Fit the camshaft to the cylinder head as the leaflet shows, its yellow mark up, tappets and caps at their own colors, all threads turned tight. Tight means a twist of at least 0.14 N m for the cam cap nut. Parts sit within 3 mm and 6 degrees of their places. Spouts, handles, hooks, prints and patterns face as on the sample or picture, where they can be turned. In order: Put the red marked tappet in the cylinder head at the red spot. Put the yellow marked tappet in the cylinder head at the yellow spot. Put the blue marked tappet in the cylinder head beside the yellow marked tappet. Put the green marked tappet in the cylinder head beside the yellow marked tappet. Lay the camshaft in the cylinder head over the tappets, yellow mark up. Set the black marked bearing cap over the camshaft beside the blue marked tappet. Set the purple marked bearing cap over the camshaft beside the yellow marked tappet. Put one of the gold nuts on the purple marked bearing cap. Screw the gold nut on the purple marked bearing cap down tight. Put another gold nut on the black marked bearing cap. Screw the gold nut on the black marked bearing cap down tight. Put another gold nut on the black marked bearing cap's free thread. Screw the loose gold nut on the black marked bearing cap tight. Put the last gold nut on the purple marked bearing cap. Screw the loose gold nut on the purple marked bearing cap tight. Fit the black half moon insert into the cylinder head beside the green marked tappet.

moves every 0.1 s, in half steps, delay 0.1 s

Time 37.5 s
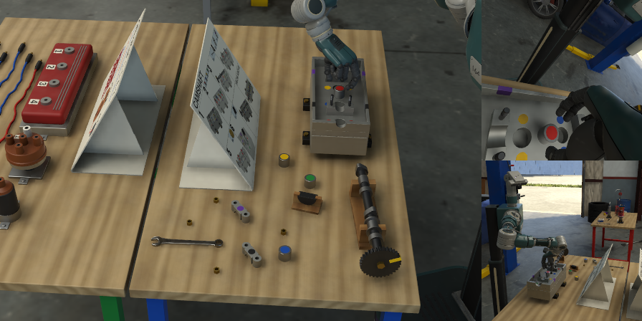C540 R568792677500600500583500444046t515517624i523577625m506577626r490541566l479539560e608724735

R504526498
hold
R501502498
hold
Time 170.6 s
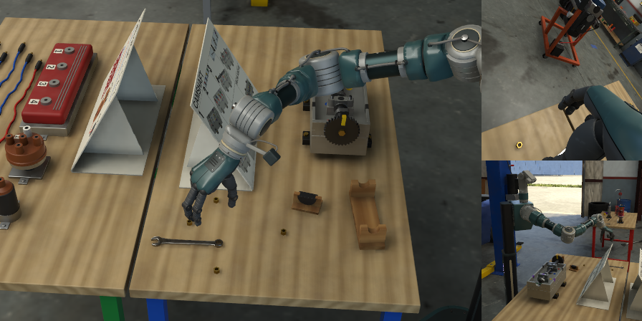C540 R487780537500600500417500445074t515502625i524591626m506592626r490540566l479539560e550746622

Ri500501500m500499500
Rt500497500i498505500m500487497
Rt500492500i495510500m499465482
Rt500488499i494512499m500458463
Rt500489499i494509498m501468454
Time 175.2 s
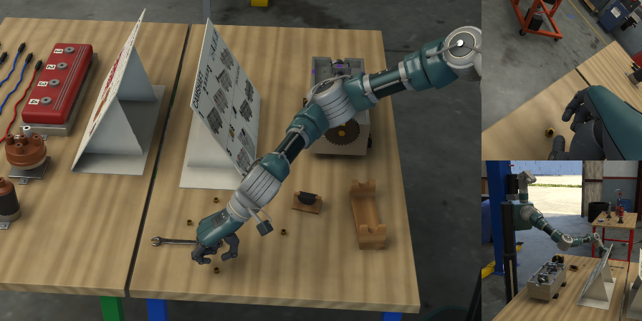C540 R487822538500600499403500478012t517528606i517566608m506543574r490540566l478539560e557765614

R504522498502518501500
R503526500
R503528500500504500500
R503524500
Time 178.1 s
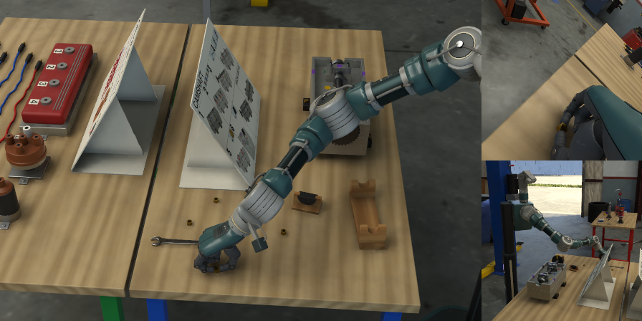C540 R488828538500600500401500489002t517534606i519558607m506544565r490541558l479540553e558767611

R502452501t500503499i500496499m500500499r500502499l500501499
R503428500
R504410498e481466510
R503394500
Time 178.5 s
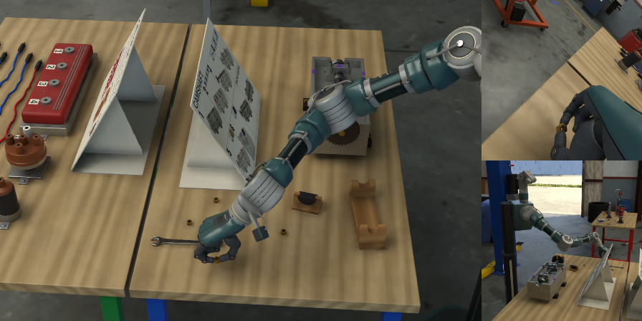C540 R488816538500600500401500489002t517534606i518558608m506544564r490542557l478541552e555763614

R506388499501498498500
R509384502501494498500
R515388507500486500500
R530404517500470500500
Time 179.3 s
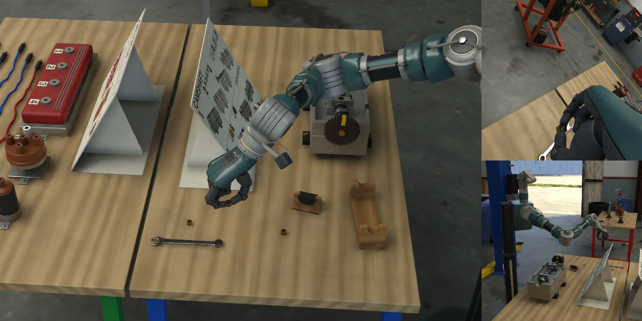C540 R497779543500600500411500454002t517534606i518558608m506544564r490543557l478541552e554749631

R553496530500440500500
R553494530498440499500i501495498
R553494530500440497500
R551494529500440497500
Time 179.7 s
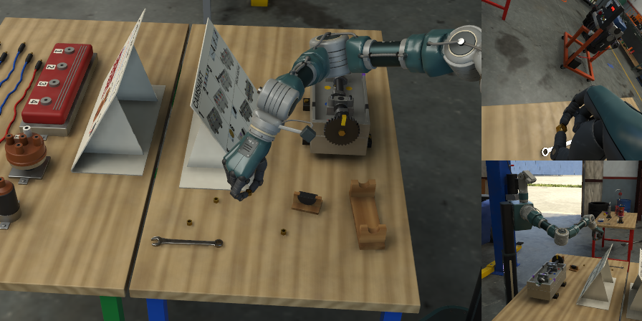C540 R507778550500600500440500420002t517534606i518558608m506544564r490543557l478541552e558743644

R551496529500440500500
R551496529500440500500
R550494528501442498500
R542496524500450497500
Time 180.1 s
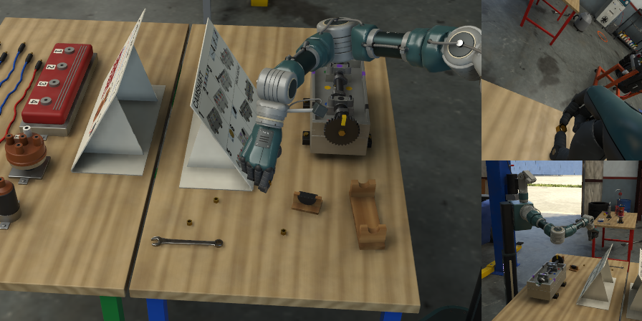C540 R517777556499600500479500402002t517534606i518558608m506544564r490543557l478541552e562739651

R533496519500460497500
R523498513500474500500
R515498507500484500500
hold
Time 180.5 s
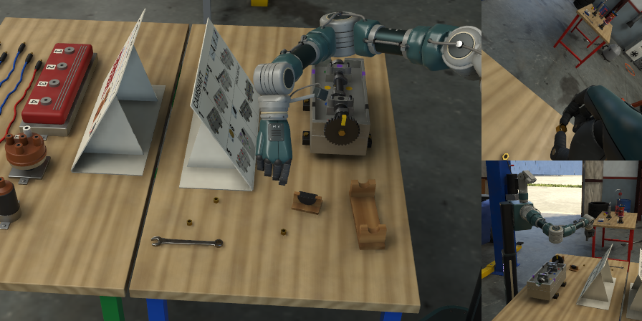C540 R523776560499600500505500400002t517534606i518558608m506544564r490543557l478541552e563738652

R504498501
hold
hold
B499500499
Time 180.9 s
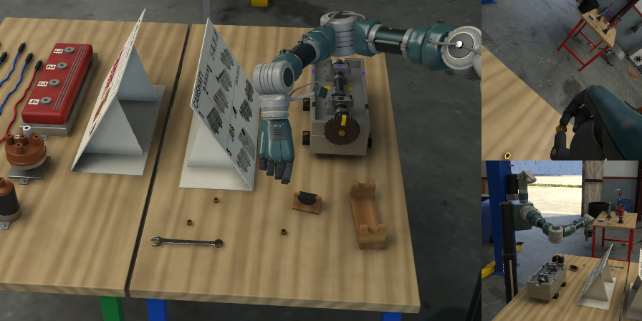C540 R524776560500600500507500400002t517534606i518558608m506544564r490543557l478541552e563738652

B495496496
B488490492
B479482486
B471475481
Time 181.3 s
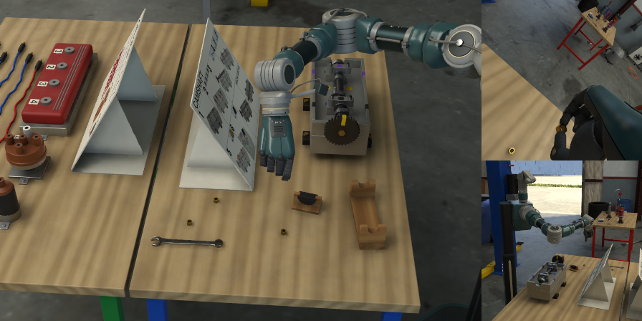C540 R525776568500600500504500400002t517534606i518558608m506544564r490543557l478541552e566737660

B464470476
B458466473
B454462470
B450459468
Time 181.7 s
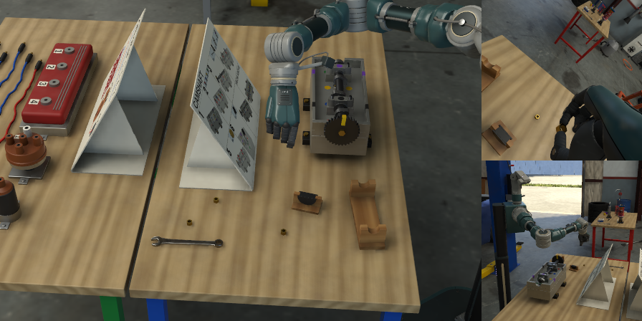C540 R531776601500600500497500400002t517534606i518558608m506544564r490543557l478541552e579737689

B448457466
B446456464
B446456464
Rt500502499i501495497 B447457465
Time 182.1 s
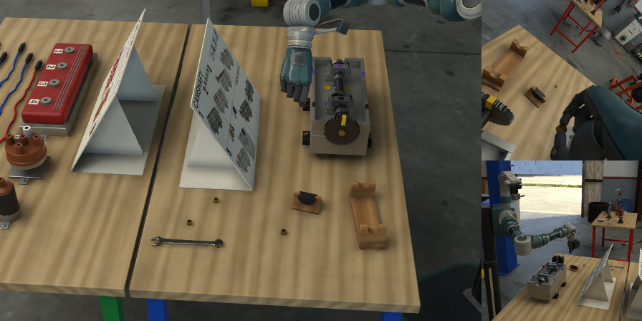C540 R542776643500600500486500401002t517534606i518558608m506544564r490543557l478541552e599737725

B449459467
B453462469
B458466473
B464470476
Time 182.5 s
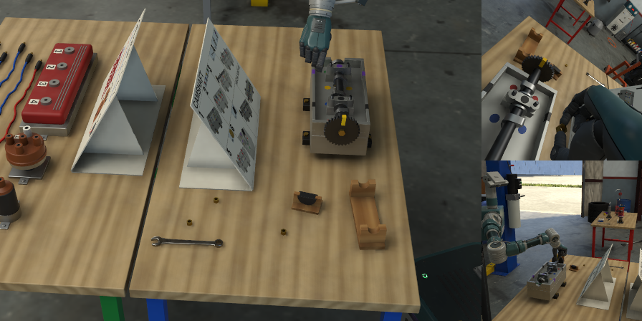C540 R556776679500600499477499403002t517533606i519557608m506544564r490543557l478541552e620738755

R501500496 B471475481
B478481485
B486488490
B493494495
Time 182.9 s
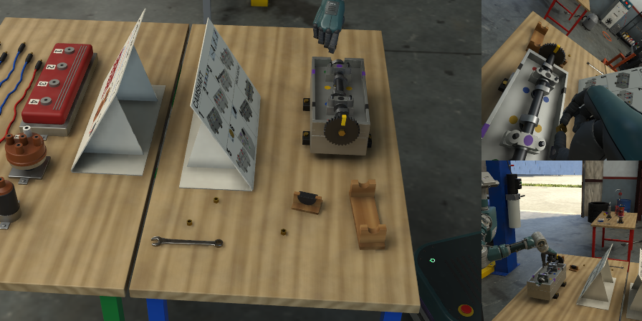C540 R565776696500600499473499404002t517533606i519557608m506544564r490543557l478541552e632738769

hold
hold
hold
hold
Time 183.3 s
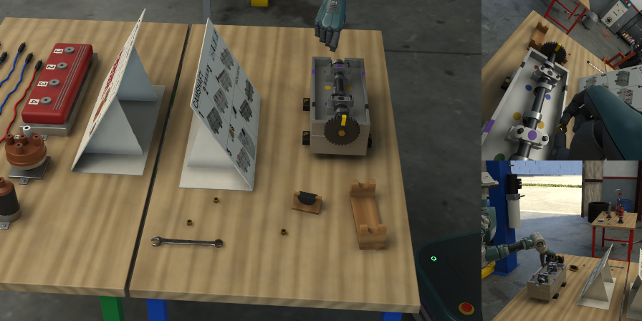C540 R564776696500600500473500404002t517533606i519557608m506544564r490543557l478541552e632738770

hold
hold
hold
hold
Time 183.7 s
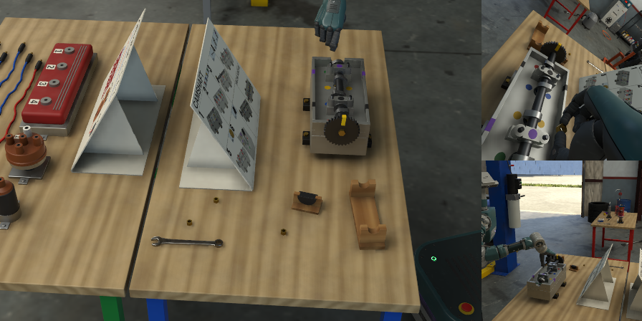C540 R565776697500600500472500404002t517533606i519557608m506544564r490543557l478541552e633738770

R501498498500496500500
R503498500500488500500
R503498500500478500500
R500500500500468500500
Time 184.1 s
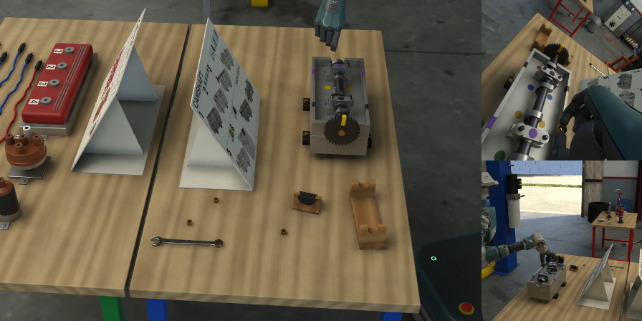C540 R565776697500600500481500402002t517533606i519557608m506544564r490543557l478541552e632739769

R500500500500456500500
R500500500500448500500
R499500502502444501500
R499500502502444501500
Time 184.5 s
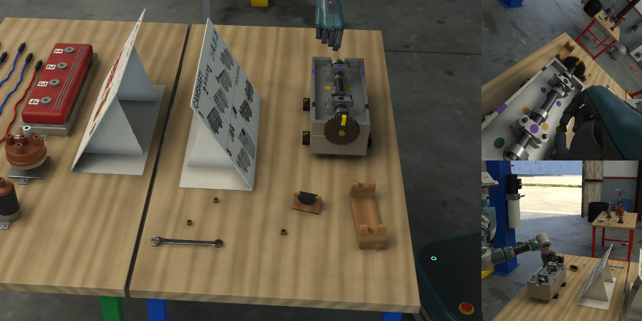C540 R564776697500600499516499401002t517533606i519557608m506544564r490543557l478541552e625743763

R499500502501444498500
R502500501501442498500
R500500500502442501500
R500500500502442501500e462488464
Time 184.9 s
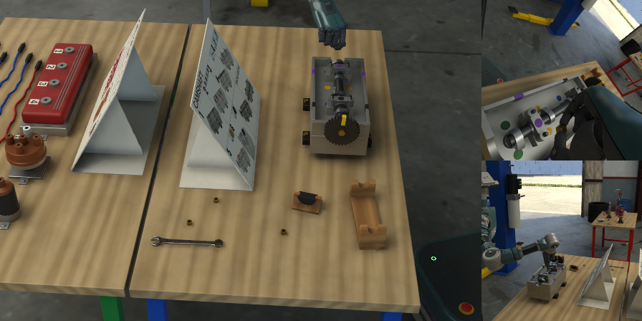C540 R563777698500600499555500417002t517533606i519557608m506544564r490543557l478541552e616746754

R500498503501442498500e463466472
R500498503501444498500e466462475
R500500503500444500500e469464475
R500504500500446500500e472466474
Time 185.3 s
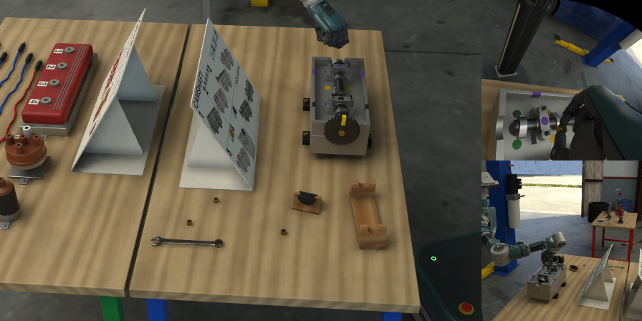C540 R563777699500600500584500446002t517533606i519557608m506544564r490543557l478541552e609739749

R500520500500458500500e480476481
R502536501502470501500e486488486
R502536501502484501500e494496492
R503524500e500500497
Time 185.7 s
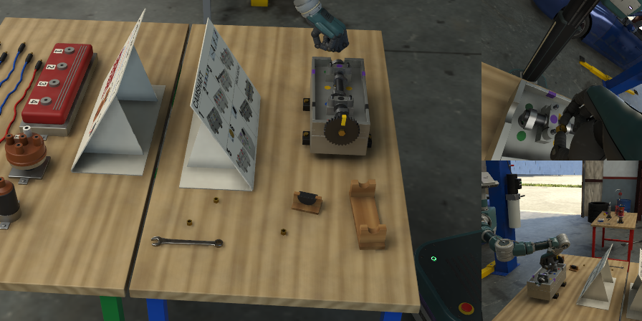C540 R562783699500600500595500468002t517533606i519557608m506544564r490543557l478541552e606735746

R504512498e497498497
Re498500499
hold
hold
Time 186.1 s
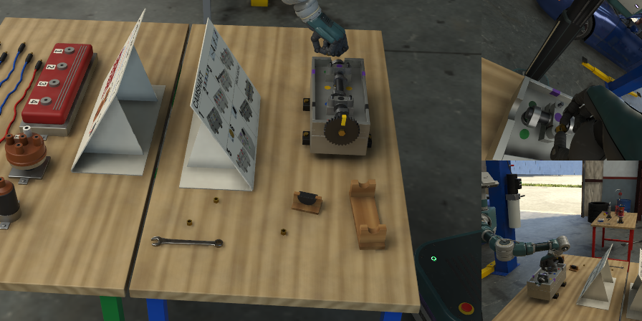C540 R563785699500600500595500468002t517533606i519557608m506544564r490543557l478541552e606735746

R504504495
R506510492e498496499
R509514489e498494499
R510514488e498496499
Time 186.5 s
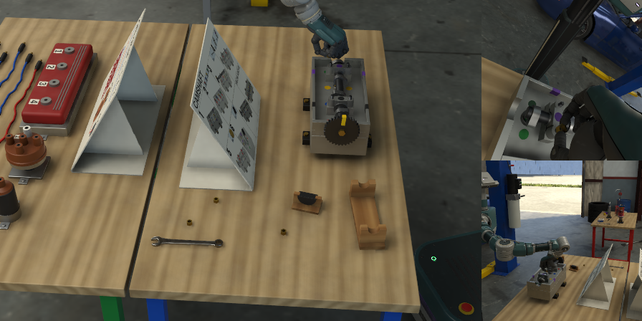C540 R563787698500600500595500468002t517533606i519557608m506544564r490543557l478541552e606734746

R509514489
R508510491
R506506492
R505504494
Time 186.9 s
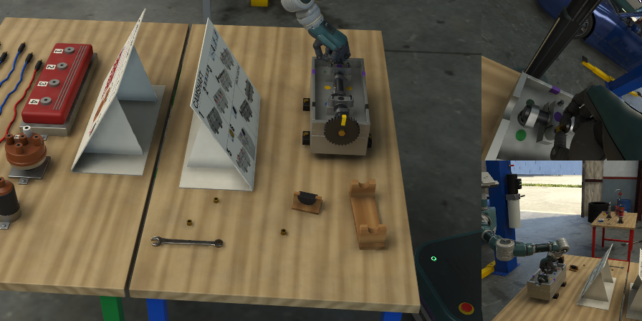C540 R564789696500600500595500468002t517533606i519557608m506544564r490543557l478541552e606735746

R504502495
R503502497
R503502500
R503504500
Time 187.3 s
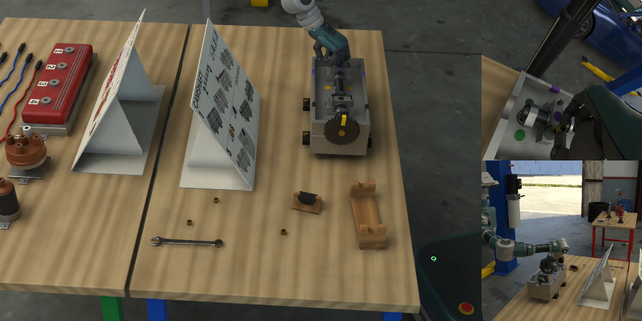C540 R564790696500600500595500468002t517533607i519557608m506544564r490543557l478541552e606735746

R503506500
R503506500
hold
hold
R503502500500530500500
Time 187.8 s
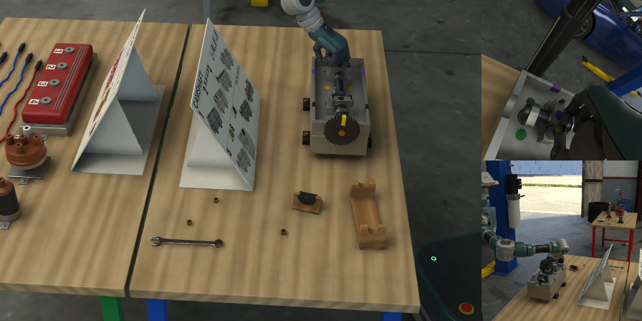C540 R564791696500600500595500468003t517533607i519557607m506544564r490543557l478541552e606736745

R501502498500560500500
R500502500499580502500
R500502500499590502500e547492559
R503500500500596500500
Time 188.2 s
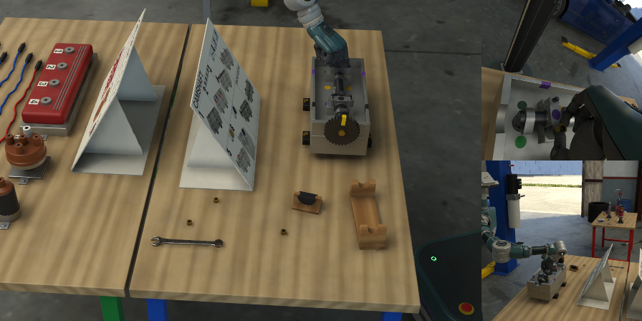C540 R564791696500600500572500431002t517533606i519557607m506544564r490543557l478541552e613735755

R503500500500598500500
R503500500499598502500
R503500500499596502500
R503500500497588500500
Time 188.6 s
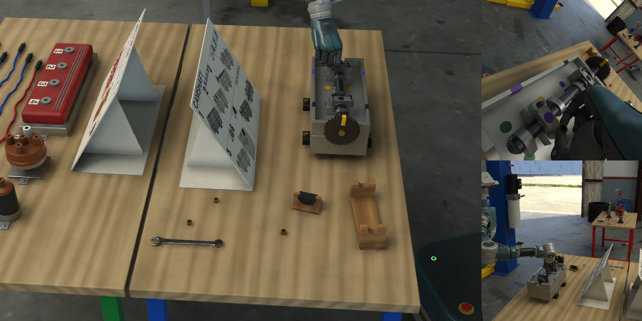C540 R563791696500600501511501401002t516533606i519557607m506544564r490543557l478541552e626732767

R503500500497574500500i500497498
R504498498499546502500t500501500i500499500
Rt500499500i500501500
Rt500498500i500501500
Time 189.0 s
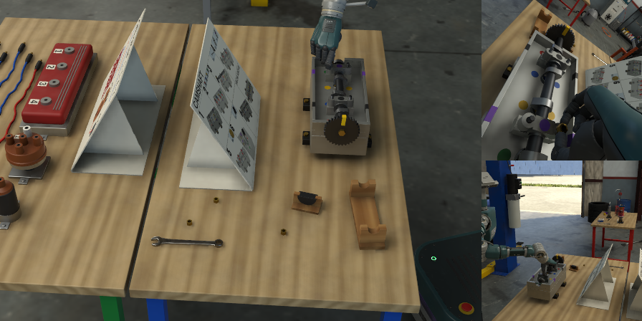C540 R563791697500600500468500405003t516533607i518557608m506544564r490543557l478541552e632729771

Rt500497500i500502499
Rt501497501i500502500
Rt500495500i499507500m500500502r500499501l500499501
Rt501495500m500499505r500498503l501498503
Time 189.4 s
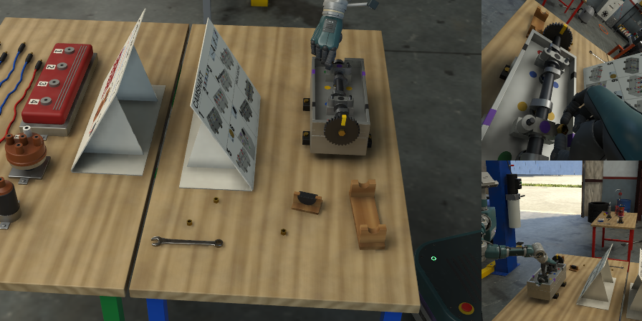C540 R563791696500600500468500405007t516530607i518560607m506544564r490543557l478541552e632729771

Rt501498499m500500506r500497504l500499502
Rt501501499m500500506r500499507l501499506
Rm500500505r500500505
Rt500501500
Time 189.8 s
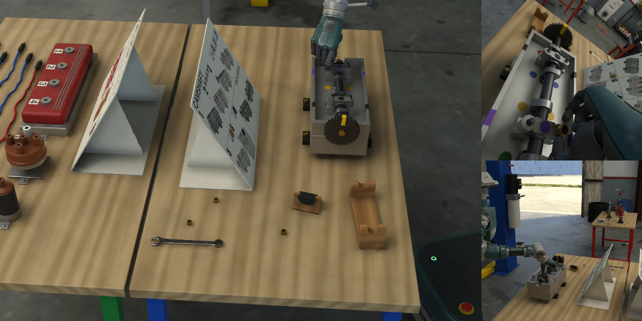C540 R563791696500600500468500405012t517527606i518565607m506544571r490540563l479539556e632729771

Rm500500502r500500502l500500502
hold
hold
R518500497
R534502497
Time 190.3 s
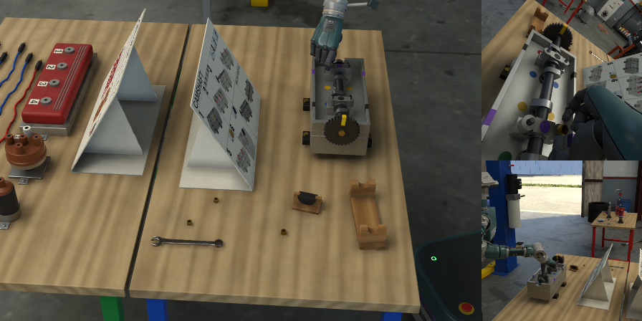C540 R564791696500600500468500405012t517528606i517566607m507544574r490540566l479539560e632729772

R537502512
R527500527
R505498522
R487500507
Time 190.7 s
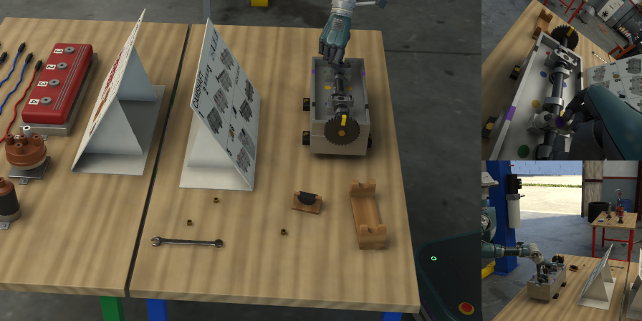C540 R569791701500600500468500405012t517528606i517566607m507544574r490540566l479539560e637727775

R478500492
R479498488
R478496495i499501501
R478498505
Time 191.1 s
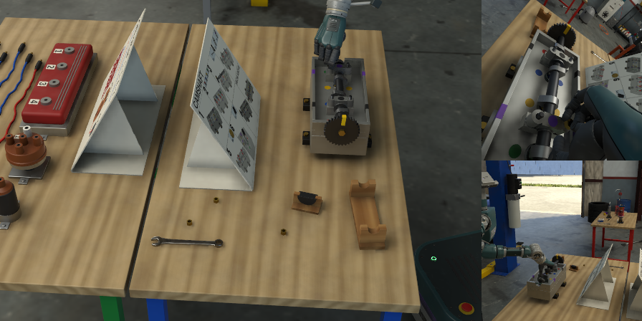C540 R565791699500600500468500405012t517528606i518567608m506544574r490540566l479539560e633729772

R485500516
R492498519i500499500
R493498518
R487500510e491496495
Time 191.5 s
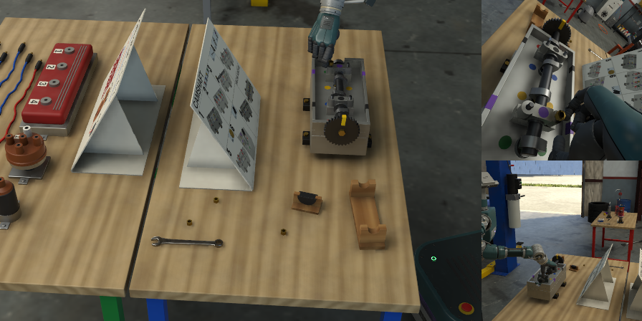C540 R561791703500600500468500405013t517528606i517567608m506544574r490540566l479539560e633729772

R478500469
R475496433
R496498442
R516498477
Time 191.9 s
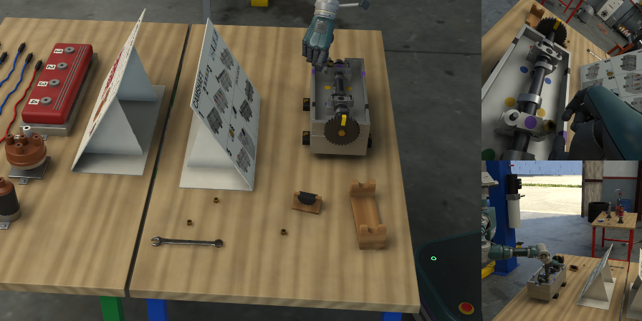C540 R557792694500600500468500405012t517528606i517567608m506544574r490540566l479539560e627731768

R527498504
R525498510
R524498502t502500500
R525500492
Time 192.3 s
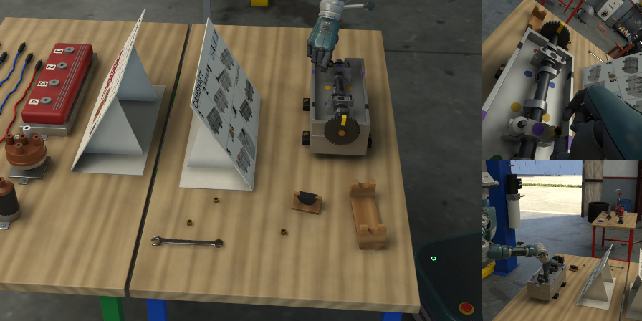C540 R562791695500600500468500405013t515527606i517567608m506544574r490540566l479539560e630730770

R520500482
R516500477t503501500
R516498474
R518498484
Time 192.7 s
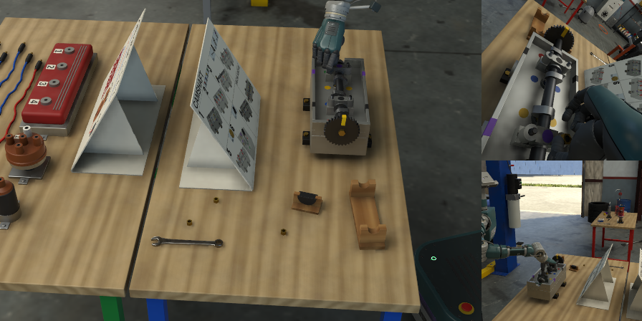C540 R565791692500600500468500405013t519527607i517567608m506544574r490540566l479539560e630730770

R527500524
R528500564t499500499
R513498554
R489498520
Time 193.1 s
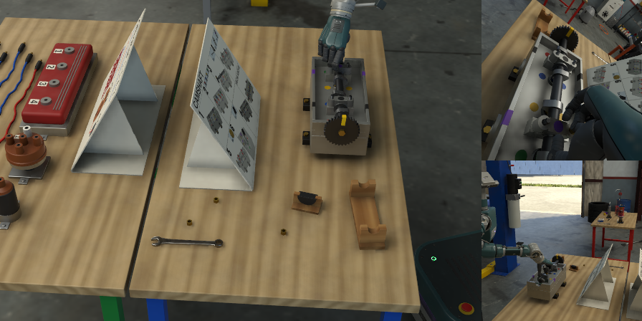C540 R569791700500600500468500405012t518528606i517566608m506544574r490540566l479539560e637726775

R478500492t499500500
R479498485
R478498495i500501500
R478498505
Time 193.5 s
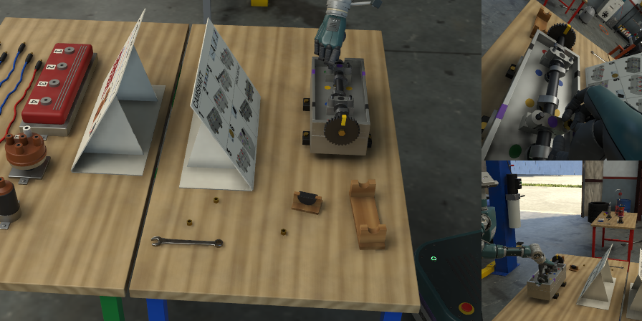C540 R565791699500600500468500405012t517528606i517567608m506544574r490540566l479539560e633728772

R485498516
R492498519
R493498518
R487500510i500498499
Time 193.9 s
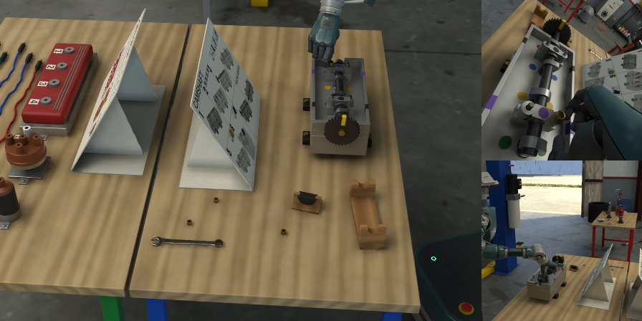C540 R561791702500600500468500405013t517528606i518567608m506544574r490540566l479539560e633728772

R477498471
R476498434i500499500
R494498441
R515498476
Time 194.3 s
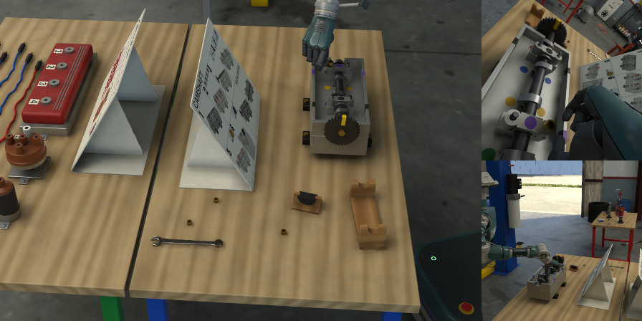C540 R557792694500600500468500405012t517528606i518566607m506544574r490540566l479539560e627732768

R526498503
R527498511
R526498503
R525500492
